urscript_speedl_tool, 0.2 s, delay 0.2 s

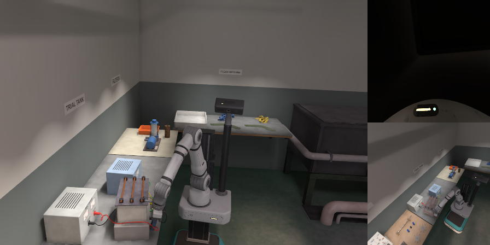R -126 993 1227, -20 98 -2, -10 0 99, 24. Base. Camera 1048, 1 31 95, 100 -4 0

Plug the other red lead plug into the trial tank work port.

speedl(in_tool([-0.004, 0.003, -0.135, 0.00, 0.00, 0.00]), a=5)
rq_move(200)
set_base([0.000, 0.000, 0.00])
